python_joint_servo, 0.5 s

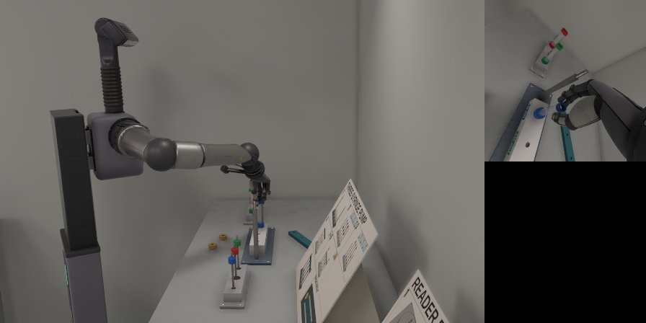R joints 77 91 94 111 -77 -48 -27, 438 -301 131, -1 -1 -100, 77 64 -2, 20, tips 12 24 104, 20 55 105, 5 56 105, -9 34 55. Torso joints 804. Base. Camera -221 -1709 604, 39 90 -21, 91 -40 -4
arm.servo_j([1.348, 1.593, 1.636, 1.932, -1.352, -0.843, -0.468])
arm.gripper.move(0.020)
arm.move_thumb(0.012, 0.024, 0.104)
arm.move_index(0.020, 0.055, 0.105)
arm.move_middle(0.005, 0.056, 0.105)
arm.move_ring(-0.009, 0.034, 0.055)
torso.move(0.804)
base.move(0.000, 0.000, 0.000)

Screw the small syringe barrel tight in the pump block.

arm.servo_j([1.304, 1.241, 1.774, 1.439, -1.010, -1.570, -1.674])
arm.gripper.move(0.014)
arm.move_thumb(0.013, 0.026, 0.105)
arm.move_index(0.020, 0.052, 0.106)
arm.move_middle(0.005, 0.051, 0.105)
torso.move(0.802)
